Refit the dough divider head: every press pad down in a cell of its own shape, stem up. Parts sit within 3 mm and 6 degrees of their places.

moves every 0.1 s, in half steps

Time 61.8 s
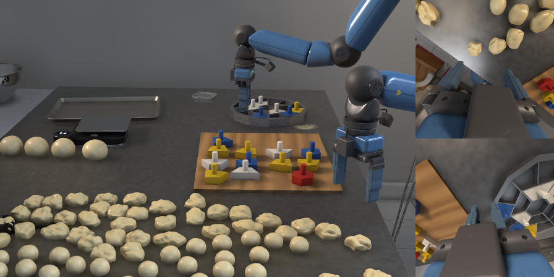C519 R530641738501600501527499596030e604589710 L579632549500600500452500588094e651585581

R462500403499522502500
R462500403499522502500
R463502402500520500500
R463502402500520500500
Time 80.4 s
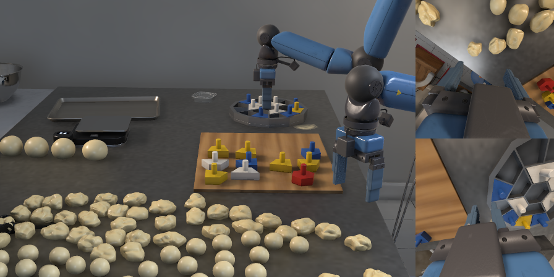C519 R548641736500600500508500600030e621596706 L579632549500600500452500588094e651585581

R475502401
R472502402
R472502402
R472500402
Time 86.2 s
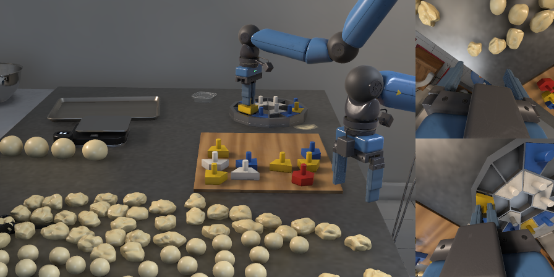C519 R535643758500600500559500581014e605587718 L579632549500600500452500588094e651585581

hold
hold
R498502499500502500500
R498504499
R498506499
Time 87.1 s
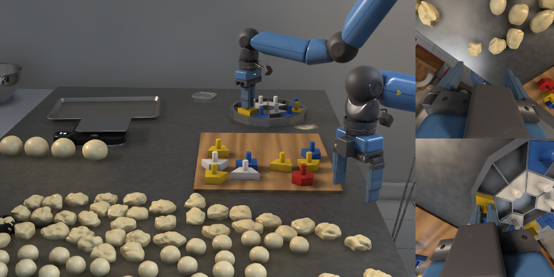C519 R535647758500600500560500580014e604587718 L579632549500600500452500588094e651585581

R500510500
R500510500
R500510500
R500508500500500500516
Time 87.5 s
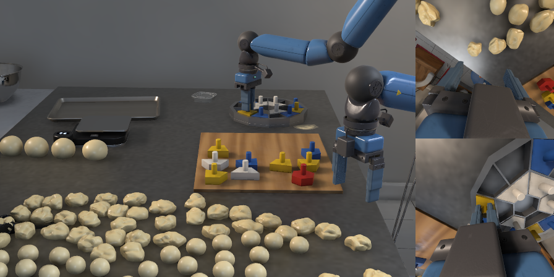C519 R535649758500600500560500580014e604587719 L579632549500600500452500588094e651585581

R500506500
hold
hold
hold
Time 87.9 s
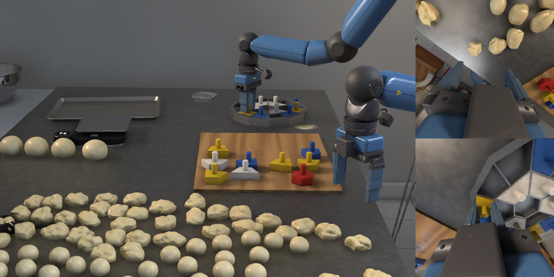C519 R535650758500600500560500580030e604587719 L579632549500600500452500588094e651585581

hold
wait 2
R503470499
R503444495
R511452476
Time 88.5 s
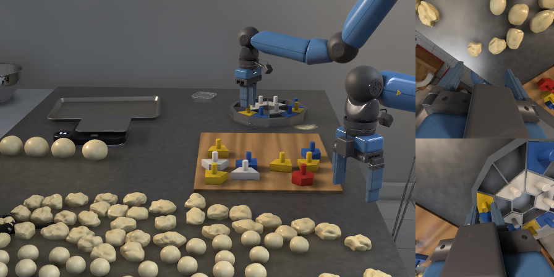C519 R535643757500600500560500580030e605587718 L579632549500600500452500588094e651585581

R521472450500498500500
R532490426500496500500
R538500411498496499500
R542502404498496499500
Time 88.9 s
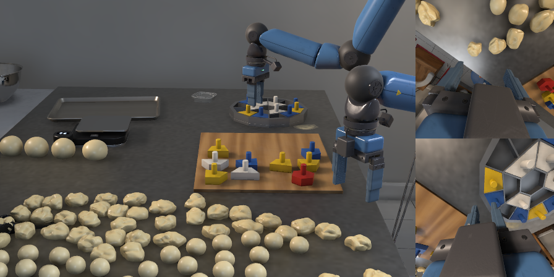C519 R541640742500600500558500581030e613593710 L579632549500600500452500588094e651585581

R542502404500496500500
R542502404500496500500
R539502405498496499500
R539504405498496499500
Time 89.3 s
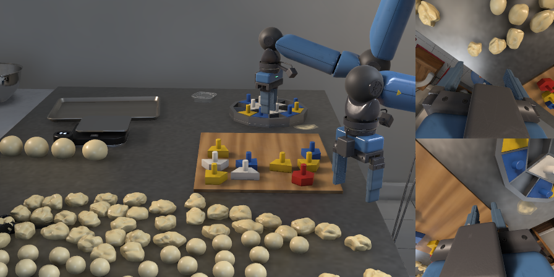C519 R550640721500600500556500583030e626597701 L579632549500600500452500588094e651585581

R539504405498496499500
R539502405498496499500
R540502403500496500500
R542502404500496500500
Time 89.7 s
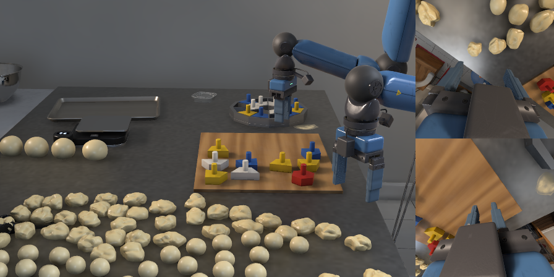C519 R559641700500600501553499585030e637599696 L579632549500600500452500588094e651585581

R541502406497496501500
R539502405497496501500
R539504405498496499500
R539502405498496499500
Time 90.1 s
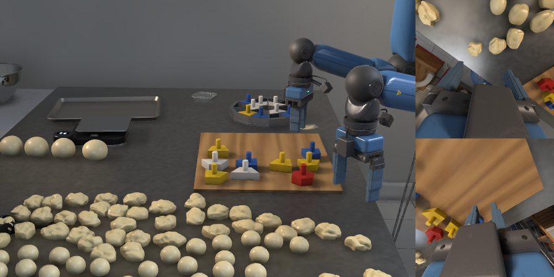C519 R568641679500600501550500586030e645599696 L579632549500600500452500588094e651585581

R538502407498496499500
R529502427
R518502451
R509502475
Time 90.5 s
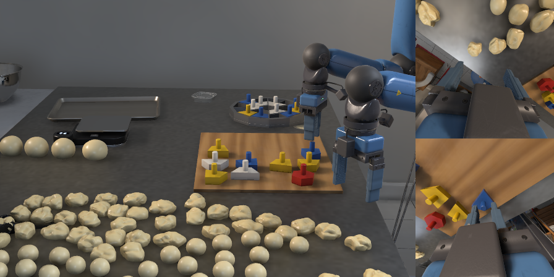C519 R575642663500600500549500587030e646599697 L579632548500600500452500588094e651585581

hold
hold
R499500502500498500500
hold
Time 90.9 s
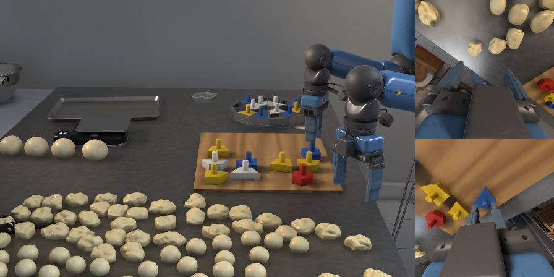C519 R575642662500600500548500588030e646599697 L579632549500600500452500588094e651585581

hold
R497516501
R496532503
R498534503
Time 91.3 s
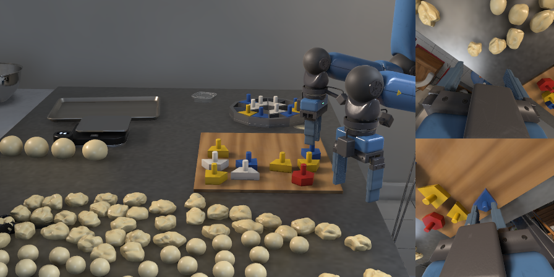C519 R575646662500600500548500588030e646599697 L579632549500600500452500588094e651585581

R501528503500500500477
R500516500
R500508500
hold
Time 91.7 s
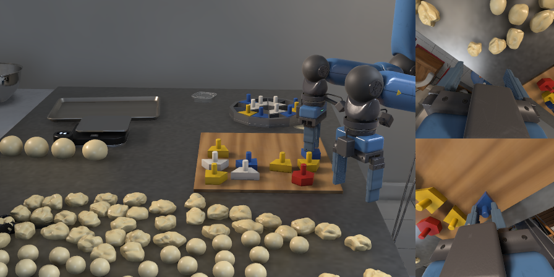C519 R575650662500600500548500588024e646599697 L579632549500600500452500588094e651585581

hold
hold
hold
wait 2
R500470500
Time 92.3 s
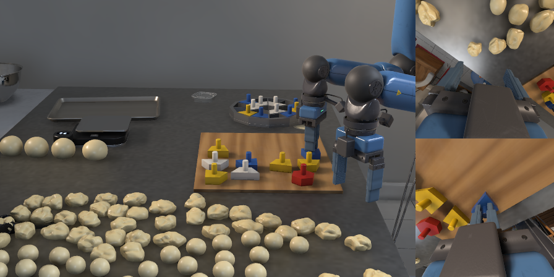C519 R575649663500600500548500588014e647599697 L579632549500600500452500588094e651585581

R499442502
R497434510
R491438525
R478458552500502500500
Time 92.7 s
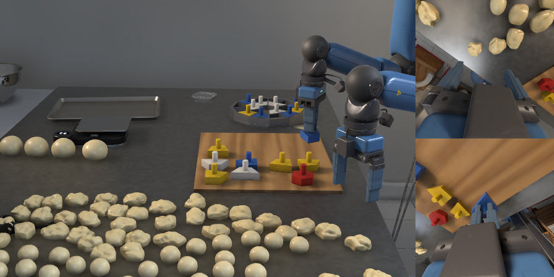C519 R573635667500600500548500588014e645599696 L579632548500600500452500588094e651585581

R466480577
R463492591
R461498595
R459500594500502500500
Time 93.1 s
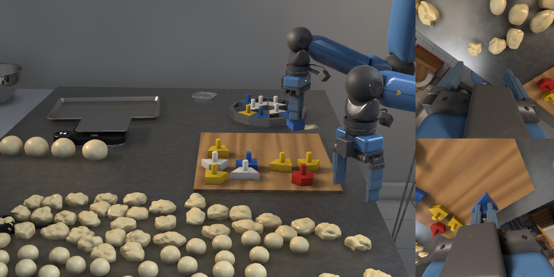C519 R565634686500600499549501587014e641599695 L579632549500600500452500588094e651585581

R459500594
R461500595
R461502595
R460500597503502499500
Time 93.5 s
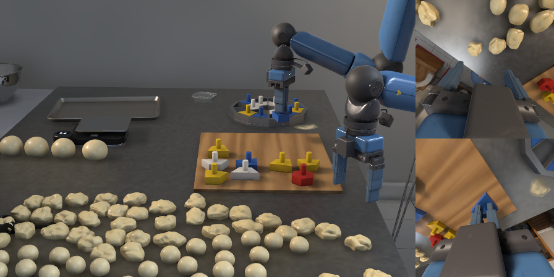C519 R556634707500600499550501587014e633599697 L579632549500600500452500588094e651585581

R458500596
R458500596502502501500
R458500596
R461500595
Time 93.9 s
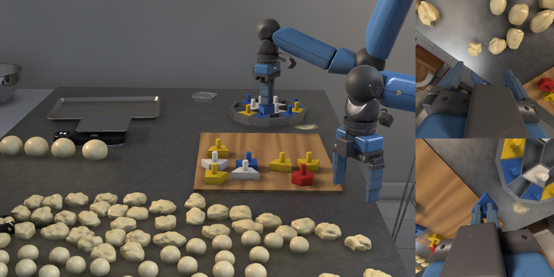C519 R547634728501600499551501586014e621596703 L579632549500600500452500588094e651585581

R461500595502502501500
R459500594
R459498594
R461498595
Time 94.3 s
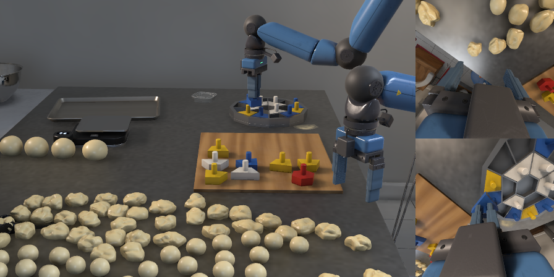C519 R538634749500600499551501586014e609591713 L579632549500600500452500588094e651585581

R459498594502502501500
R463498587
R468500578
R477512554
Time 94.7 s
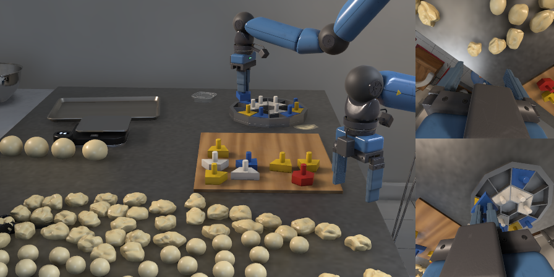C519 R530635768500600499552500585014e599582724 L579632549500600500452500588094e651585581

R487524527
R495536509
R499540502
R500528500
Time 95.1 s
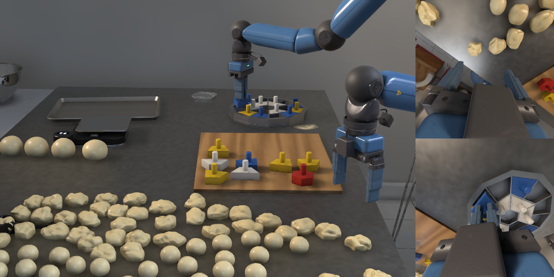C519 R529643770500600500552500585014e596579727 L579632549500600500452500588094e651585581

R500512500
hold
R501500498
hold
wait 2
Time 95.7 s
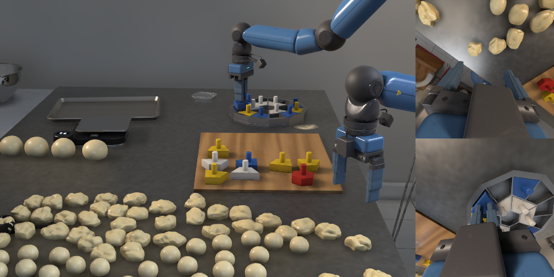C519 R529644770500600500552500585014e596579727 L579632549500600500452500588094e651585581

R498500499
R496504500
R497508501
R500510500
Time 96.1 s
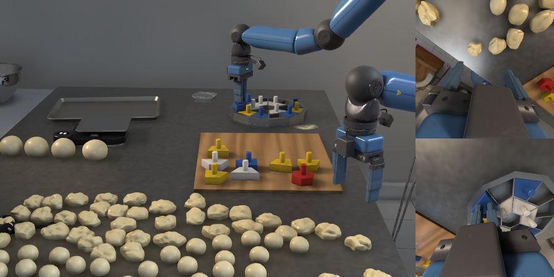C519 R529645770500600500552500585014e596579727 L579632549500600500452500588094e651585581

R501510498
R503510499
R502510501
R500510500
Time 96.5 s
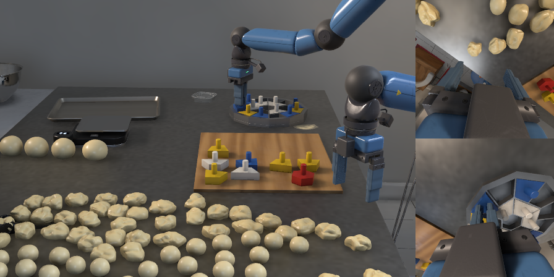C519 R529647770500600500552500585014e596579727 L579632549500600500452500588094e651585581

R500508500
R501510498
R500510500500500500516
R500506500
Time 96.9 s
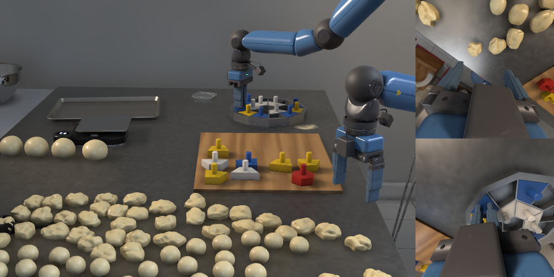C519 R529650770500600500552500585014e595578727 L579632549500600500452500588094e651585581

hold
hold
hold
hold
hold
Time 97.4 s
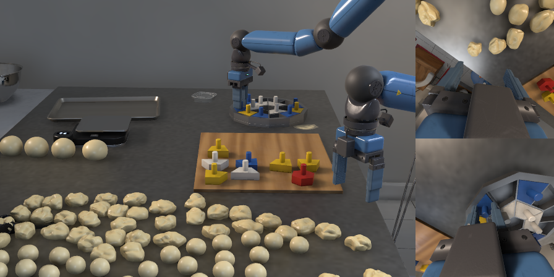C519 R529650770500600500552500585030e595578727 L579632549500600500452500588094e651585581

R500470500
R500444496
R497452473
R491474447
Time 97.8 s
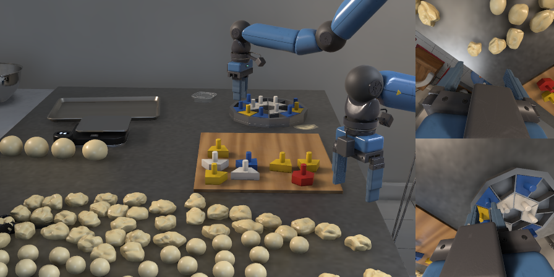C519 R528641766500600500552500585030e596580726 L579632549500600500452500588094e651585581

R484490422
R479498406
R480502400
R480502400
